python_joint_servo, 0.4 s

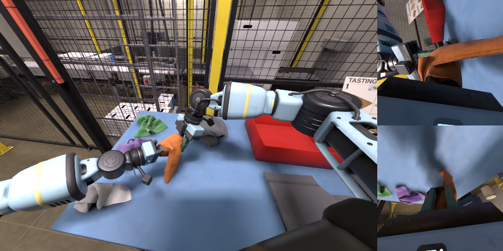R joints 119 31 -97 88 -66 68 -57, 528 -68 126, -14 43 -89, -95 -31 0, 23. L joints 101 36 -96 105 145 0 173, 525 -45 139, 31 -93 -20, 34 31 -89, 9. Torso joints 403. Base. Head -14 40. Camera 197 -21 517, 74 -19 -65, -25 -97 0
right.servo_j([2.077, 0.540, -1.694, 1.537, -1.145, 1.185, -0.991])
right.gripper.move(0.023)
left.servo_j([1.759, 0.627, -1.683, 1.834, 2.530, 0.002, 3.023])
left.gripper.move(0.009)
torso.move(0.403)
base.move(0.000, 0.000, 0.000)
head.move(-0.249, 0.702)

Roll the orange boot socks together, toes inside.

right.servo_j([2.077, 0.536, -1.692, 1.536, -1.144, 1.183, -0.991])
right.gripper.move(0.035)
left.servo_j([1.757, 0.620, -1.681, 1.831, 2.529, 0.002, 3.022])
